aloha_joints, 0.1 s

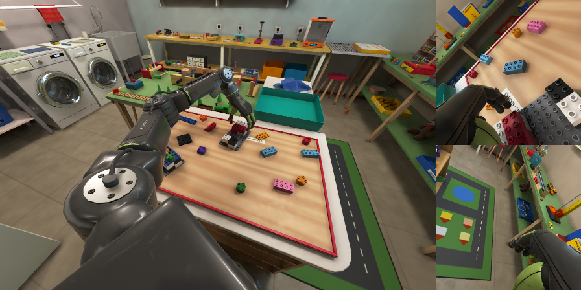R joints -9 83 53 111 88 -98 15, 357 -466 254, 0 0 -100, 100 0 0, 96, tips 15 -12 123, 21 106 124, 4 106 125, -13 107 122, -28 104 102. L joints 76 54 -66 58 111 -86 -74, 543 367 66, 1 1 -100, -22 97 0, 77, tips 14 0 124, 23 -92 125, 5 -92 125, -10 -41 58, -22 -41 52. Torso joints 314. Base. Head 44 45. Camera 79 57 485, 50 49 -71, 70 -71 0
[1.334, 0.935, -1.147, 1.019, 1.943, -1.502, -1.295, 0.80, 0.014, 0.000, 0.124, 0.023, -0.092, 0.125, 0.005, -0.092, 0.125, -0.010, -0.041, 0.058, -0.022, -0.041, 0.052, -0.151, 1.443, 0.921, 1.929, 1.529, -1.715, 0.259, 1.00, 0.015, -0.012, 0.123, 0.021, 0.106, 0.124, 0.004, 0.106, 0.125, -0.013, 0.107, 0.122, -0.028, 0.104, 0.102, 0.314, 0.000, 0.000, 0.000, 0.776, 0.787]

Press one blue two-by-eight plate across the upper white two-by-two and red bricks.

[1.362, 0.934, -1.139, 1.022, 1.938, -1.530, -1.273, 0.78, 0.014, -0.001, 0.124, 0.024, -0.091, 0.125, 0.006, -0.091, 0.126, -0.010, -0.041, 0.062, -0.021, -0.040, 0.055, -0.151, 1.442, 0.921, 1.930, 1.529, -1.715, 0.259, 1.00, 0.015, -0.012, 0.123, 0.021, 0.106, 0.124, 0.004, 0.106, 0.125, -0.013, 0.107, 0.122, -0.028, 0.104, 0.102, 0.314, 0.000, 0.000, 0.000, 0.776, 0.787]
